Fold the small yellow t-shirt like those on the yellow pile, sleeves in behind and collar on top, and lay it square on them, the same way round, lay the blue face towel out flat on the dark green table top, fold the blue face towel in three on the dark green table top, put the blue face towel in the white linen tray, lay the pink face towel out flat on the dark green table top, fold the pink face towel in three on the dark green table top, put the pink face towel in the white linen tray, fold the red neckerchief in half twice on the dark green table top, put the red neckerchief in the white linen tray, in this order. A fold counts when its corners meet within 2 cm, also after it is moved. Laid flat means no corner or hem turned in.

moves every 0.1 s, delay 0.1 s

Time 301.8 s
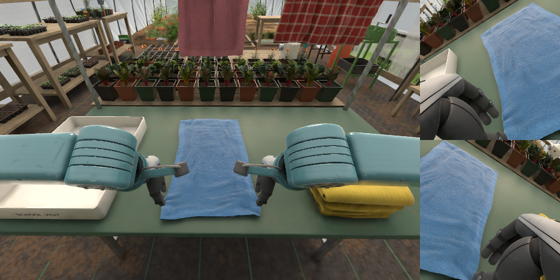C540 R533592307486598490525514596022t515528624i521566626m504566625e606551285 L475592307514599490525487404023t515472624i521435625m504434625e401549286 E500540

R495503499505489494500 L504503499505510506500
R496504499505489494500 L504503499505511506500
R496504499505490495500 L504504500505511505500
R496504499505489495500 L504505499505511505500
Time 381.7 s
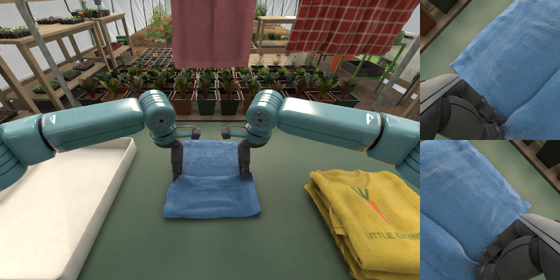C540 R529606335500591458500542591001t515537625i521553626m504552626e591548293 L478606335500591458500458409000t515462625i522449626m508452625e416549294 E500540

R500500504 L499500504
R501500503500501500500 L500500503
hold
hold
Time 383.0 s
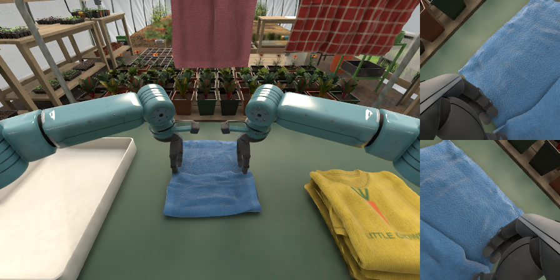C540 R529603340500593463499537593028t515526624i521569625m504568625e590547294 L478603340500593463500463407027t515474624i521431625m504433625e417548294 E500540

R500486527513500500500e498491501 L501487526512500500500
R500490534514500500500i500499500e494493503 L502490533513500500500i500501500
R500494538514500500500 L503494538514500500500
R500499540514500500500 L502499540514500500500e511500504
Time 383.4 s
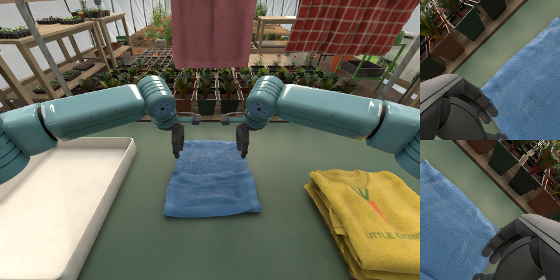C540 R529598353500598481499519598026t515526624i521568626m504567625e589544294 L479598353500598481500481402027t515474624i521432625m504432625e418545295 E500540

R500504539513500500500 L501504539514500500500e511502503
R500508536512500500500 L501507536513500500500
R500510529510500500500 L501510529509500500500
R500511521507500500500 L501511521506500500500
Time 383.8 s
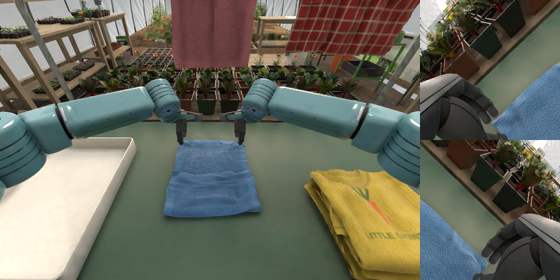C540 R529599370500600499499501600026t515526624i521567625m504567625e584546296 L479600370500600499500499400026t515474624i521433625m504433625e424547296 E500540

R500508513 L501509513504500500500
R499505507 L500506507
R500503503 L500503503
hold
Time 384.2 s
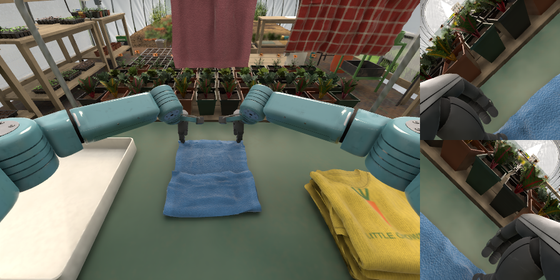C540 R529603375500600503499497600026t515526624i521567625m504567625e581549296 L479603375500600503500503400026t515474624i521433625m504433625e427549297 E500540

hold
hold
R500502500 L500502500
R500504500 L500504500499500500500
R500506499499500500500 L500506501
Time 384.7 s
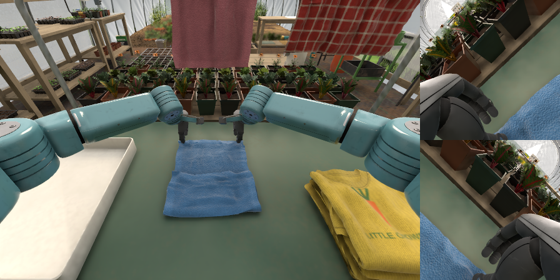C540 R529603375500600504499496600026t515526624i521567625m504567625e580549296 L479603375500600503500503400026t515474624i521433625m504433625e428550297 E500540

R500507499 L500506501
R500507499499500500500 L500507500499500500500
R500506499499501500500 L500506500
R500505500 L501505501499500499500
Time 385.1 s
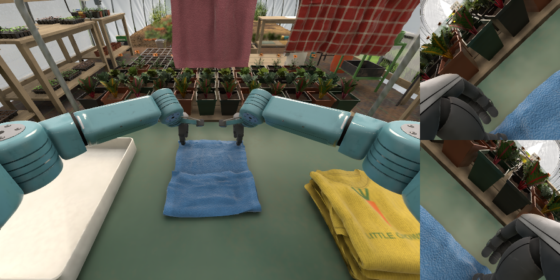C540 R529606375500600502499498600026t515526624i521567625m504567625e580551296 L479606375500600502500502400026t515474624i521433625m504433625e429551297 E500540

R500504500499500500500 L501503501
L500502500
hold
hold
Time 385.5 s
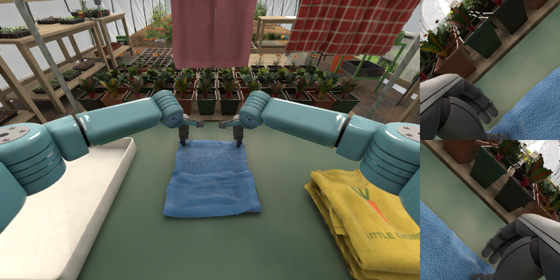C540 R529607374500600501500499600026t515526624i521567625m504567625e579551296 L480607375500600501500501400026t515474624i521433625m504433625e429552297 E500540

hold
R500501500 L500501500
R500503500 L500503500
R500505500 L500504500
R500505500 L501504500
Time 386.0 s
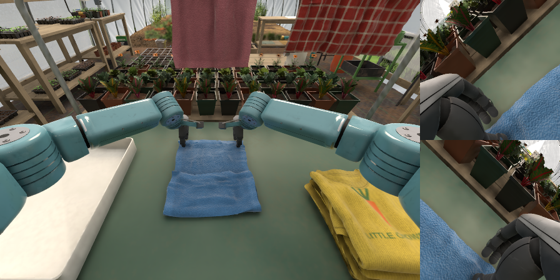C540 R529608375500600501500499600026t515526624i521567625m504567625e579552296 L479608375501600501500501400026t515474624i521433625m504433625e429552297 E500540

R500504500 L500504500
R500503500 L500503500
hold
hold
Rt500500501 Lt501500500
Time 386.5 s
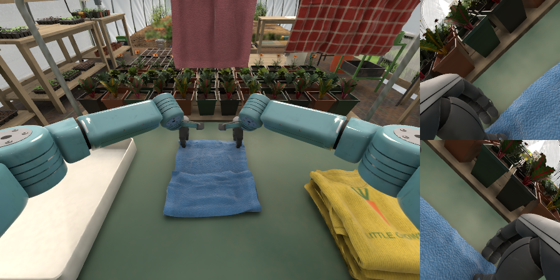C540 R529609375500600501500499600026t515526624i521567625m504567625e579552297 L480609375501600501500501400026t515474624i521433625m504433625e429553297 E500540

hold
R500502500
hold
hold
R501503501499500500500t501499500 L500503500499500500500
R501503501497500500500 L500503501498500500500
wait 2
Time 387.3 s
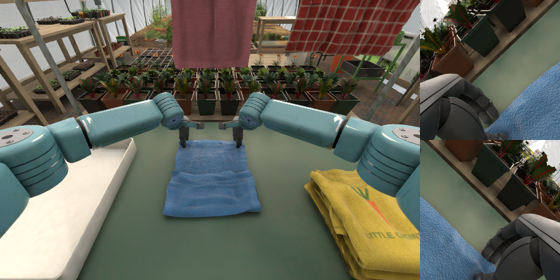C540 R529609375500600499500501600025t515527625i521567625m504567625e578552297 L480609375501600500500500400026t515474624i521433625m504433625e430553297 E500540

R500502500 Lt502500500
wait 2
Rt500505500i500495500m500495500 L500502499t501496500i500504500m500505500
R500502498 L500502498t500496500
R500502497t500506500i500494500m500495500 L500502497t500496500i500504500m500505500
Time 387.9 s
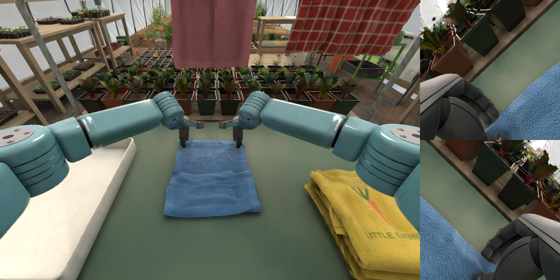C540 R529609374500600498500502600022t515528625i521565626m504565625e578552297 L480609375501600499500499400023t515472624i521434625m504435625e430553297 E500540

R501502497t500506500i500494500m500495500 L499502497t500496500i500504500m500505500
R501502497t501505500i500494500m500495500 L499502497t501496500i500504500m500505500
R501502497t500506500i500494500m500495500 L500502497i500504500m500505500
R500502498t500506500i500494500m500495500 L500503497t500497500i500504500m500505500
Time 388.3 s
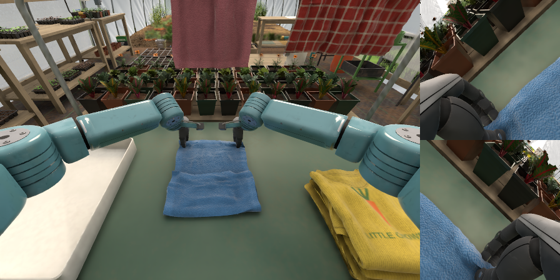C540 R529609373500600498500502600010t515534625i521558626m504559625e579552297 L480609374501600500500500400012t515468624i521439625m504441625e429553297 E500540

R500502497t500506500i500493500m500495500 L500503497t500497500i500505500m500505500
R500503497499500500500t500506500i500492499m500494500 L499503497t500497500i500505500m500505500
Rt500507499i500491497m500493499 Lt500497501i500505500m500506500
R501503500t500506499i500495498m500493499 L499503500499500501500t500497501i500506500m500506500
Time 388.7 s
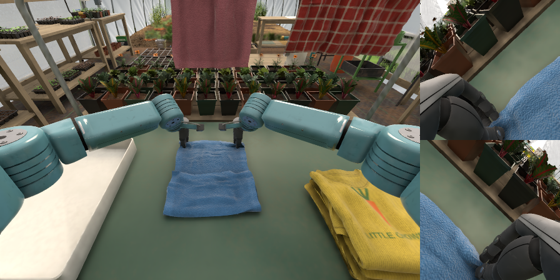C540 R529609372499600498500502600002t515537626i521554627m504555627e580552296 L480609373501600500500500400004t515464624i521443626m504446626e428553297 E500540

Rt500504498m500496498 Lt500496500i500507499m500506499
Rt501516494i498487495m500494496 Lt499494500i500508499m500506499
Rt502528488i497480492m501490494 Lt500492498m500504498
Rt504537482i497474488m501487493 Lt501479492i498514494m501509495
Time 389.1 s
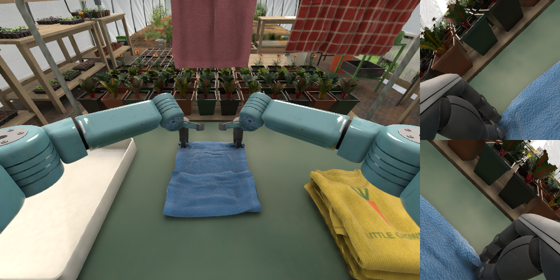C540 R529609372499600498500502600001t515537625i522553626m504554626e580552296 L480609373500600499500499400000t516463626i521447626m504450627e428553297 E500540

L499504499t503467485i497522490m502513493
Lt504463482i497524488m502514492
L499503500
Lm503510494
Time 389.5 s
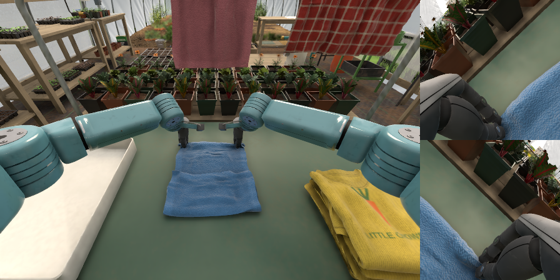C540 R529609372499600498500502600000t515538625i521551626m504553626e580552296 L480609373500600499500499400000t516463625i522450626m503454625e428553297 E500540

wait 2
R501496499502500499500 L499497499501500500500
R501489498503500499500 L499489498503500500500
R501480496505500500500 L499480496505500500500
R501475493506500500500 L500475493505500499500
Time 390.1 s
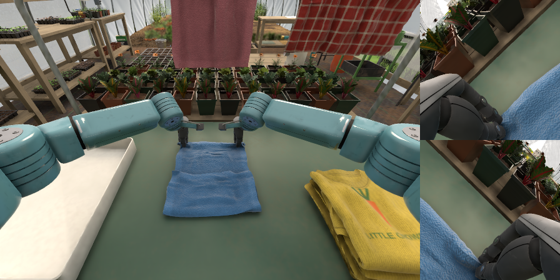C540 R529607371500600500500500600000t515538625i521552626m504553626e582551296 L479607372500600501500501400000t516463625i522450626m503454625e426552296 E500540

R501475490506500500500 L500474489505500500500
R500476487506500500500 L500476486505500500500
R500478484505500500500 L500478483506500500500
R500480481505500500500e514489495 L500480480505500500500e484489495
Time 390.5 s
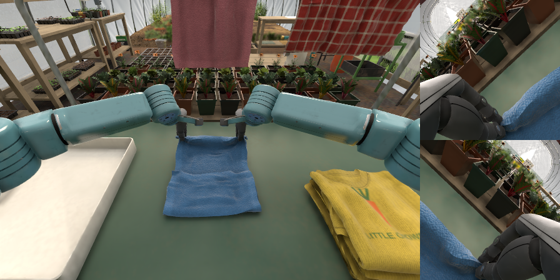C540 R529596368500600509500491600000t515538625i521552626m504553626e588547294 L479596368500600509500509400000t516462625i522450626m503454625e420548295 E500540

R500483479505500500500 L500483477504500500500
R500487476504500500500 L500486475504500500500
R500490476503500499500 L500491475504500500500
R500493478503500499500 L500493478503500500500
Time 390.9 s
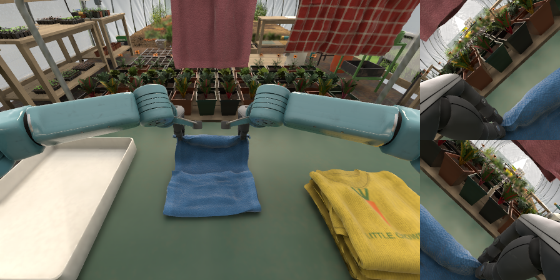C540 R529589359500599517500483599000t515538625i521552626m504553626e595544292 L479589359500599516500516401000t516462625i522450626m503454625e413545293 E500540

R500496483502500500500 L500496482502500500500
R501498488502500500500 L500497487502500500500
R500499494 L500499493
R500500498
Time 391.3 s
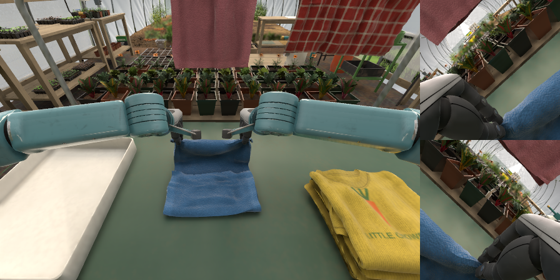C540 R529586351500598521500479598000t515538625i521552626m504553626e598544290 L479586351501598521500521402000t516462625i522450626m503454625e410545291 E500540

hold
hold
B499500500
B490500500
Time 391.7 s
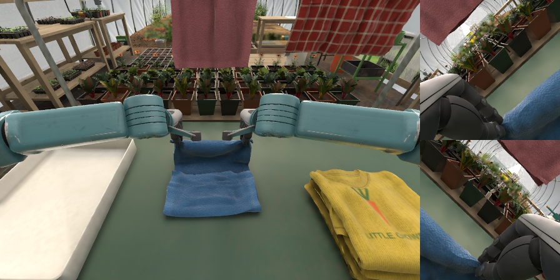C540 R529586351501598521500479598000t515538625i521552626m504553626e598544290 L479586350501598521500521402000t516462625i522450626m503454625e409545291 E500540

B476500500
B464500500
R500498497 B462500501
B472500501
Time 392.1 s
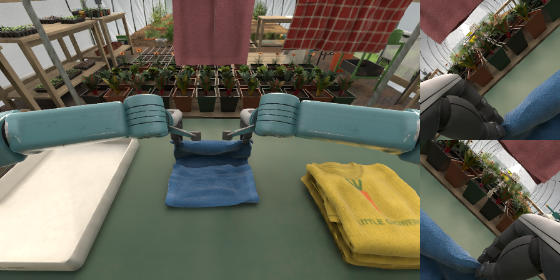C540 R529586351501598521500479598000t515538625i521552626m504553626e598544290 L479586350501598521500521402000t516462625i522450626m503454625e410545291 E500540

B488500500
hold
hold
hold
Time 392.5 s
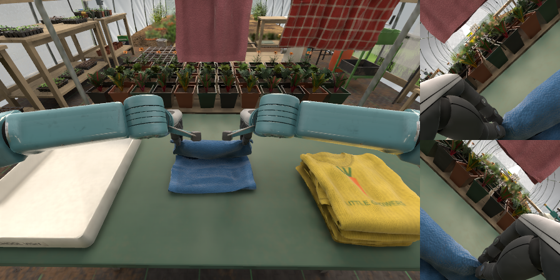C540 R529586351501598521500479598000t515538625i521552626m504553626e598544290 L479586350500598521500521402000t516462625i522450626m503454625e410545291 E500540

hold
hold
R500500499 L500500499
R500501495501500500500 L500501494501500500500
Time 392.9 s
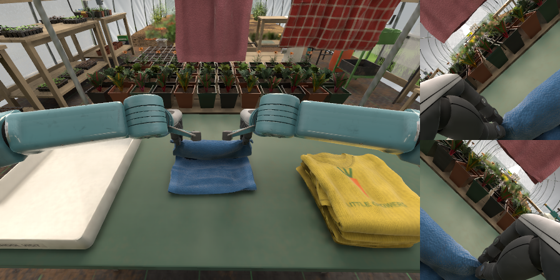C540 R529586351501598521500479598000t515538625i521552626m504553626e598544290 L479586350501598521500521402000t516462625i522450626m503454625e410545291 E500540

R501502489503500500500 L500502489503500500500
R501505484504500500500 L500505483504500500500
R501507480505500500500 L501507478505500500500
R501509478505500501500 L500509477505500501500t503464482
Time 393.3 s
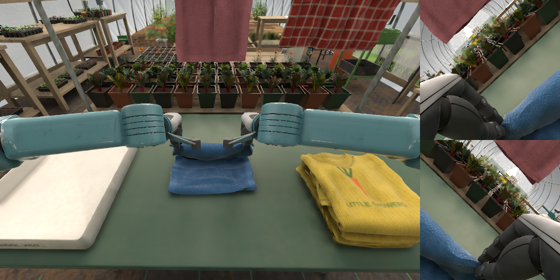C540 R529587347500597525500475597000t515538625i521552626m504553626e600545289 L479587346501597525500525403000t516462625i522450626m503454625e408546290 E500540

R501510479505500501500 L500510478505500501500
R501512481506500500500 L500512479505500500500e498507498
R501515481506500499500e502509498 L500514480505500500500
R501517483505500499500 L499517482506500500500
